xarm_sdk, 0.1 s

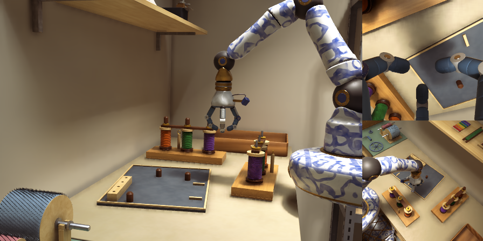R 466 -114 962, -1 0 -100, 78 63 -1, 38, tips 0 -27 133, 23 13 133, -24 13 132. Base. Camera 257 1192 1189, 27 -95 -14, -96 -27 2
arm.set_servo_cartesian([466.0, -113.6, 962.1, -179.3, -0.4, 129.0])
arm.set_gripper_position(227)
arm.move_thumb(0.0, -27.2, 132.7)
arm.move_index(23.5, 13.0, 132.7)
arm.move_middle(-23.6, 13.0, 132.3)
base.move(0.0, 0.0, 0.0)

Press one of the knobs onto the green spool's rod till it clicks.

arm.set_servo_cartesian([504.9, -86.7, 937.9, -179.7, -0.1, 129.0])
arm.set_gripper_position(226)
arm.move_thumb(0.0, -27.8, 132.6)
arm.move_index(23.7, 13.1, 132.9)
arm.move_middle(-24.1, 13.6, 132.1)
base.move(0.0, 0.2, 0.0)
